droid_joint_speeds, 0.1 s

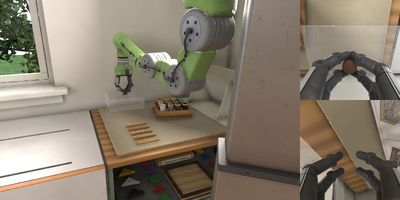R joints -9 38 27 36 157 104 53, 709 -52 81, 22 20 -96, -27 95 14, 24, tips 18 -20 147, 18 20 147, -18 20 147, -18 -20 147. L joints 49 26 57 26 128 137 25, 444 611 138, 0 0 -100, -58 81 0, 0, tips 19 5 146, 18 -6 147, -18 -6 146, -18 6 146. Torso joints 665. Base. Camera -550 173 494, 90 27 -35, 29 -96 1

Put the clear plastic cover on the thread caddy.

[0.00, 0.01, 0.00, 0.00, 0.00, 0.00, 0.01, 0.81, 0.000, 0.000, 0.000, 0.000, 0.000, 0.000, 0.000, 0.000, 0.000, 0.000, 0.000, 0.000, -0.26, -0.30, 0.57, -0.09, -0.32, 0.44, -0.19, 1.00, 0.000, 0.000, 0.000, 0.000, 0.015, -0.010, 0.000, 0.011, -0.006, 0.000, -0.010, -0.005, 0.000, 0.000, 0.000, 0.00]
